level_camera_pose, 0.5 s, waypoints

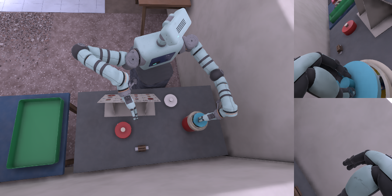R -1 779 185, 13 94 -31, 37 -34 -87, 81, tips 13 -10 103, 18 89 104, 3 90 105. L 480 950 182, -1 100 -3, 94 2 35, 14, tips 13 -26 104, 21 -52 105, 4 -53 105. Base. Camera 1172, 9 94 32, 100 -10 0
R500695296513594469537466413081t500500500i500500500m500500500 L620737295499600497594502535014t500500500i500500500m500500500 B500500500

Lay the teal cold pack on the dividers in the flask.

L620743295498600498594503535001t502483494i498509497m500508497
